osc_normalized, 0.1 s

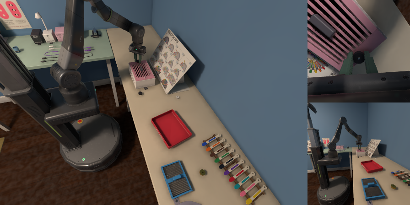R 526 147 94, 0 0 -100, -74 68 0, 24. Base. Camera 256 -737 749, 28 56 -78, 93 -37 7

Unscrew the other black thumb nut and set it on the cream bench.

[0.000, 0.000, 0.000, 0.001, 0.001, 0.330, 1.00, 0.000, 0.000, 0.000]
